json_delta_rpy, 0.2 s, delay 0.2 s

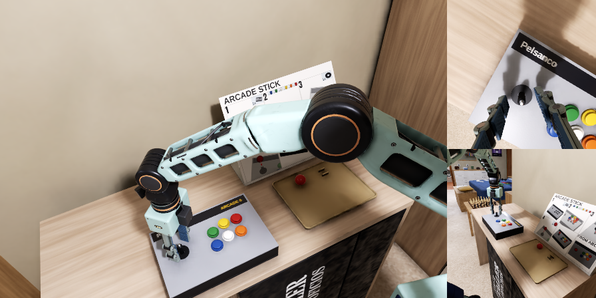R 354 565 91, 2 3 -100, 87 -50 0, 48. Base. Camera -114 461 817, 74 -6 -67, -17 -98 -10

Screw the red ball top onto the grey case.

{"arm": {"position": {"x": 9.4, "y": -18.2, "z": 13.7}, "rotation": {"roll": -0.3, "pitch": 0.3, "yaw": 4.5}}}
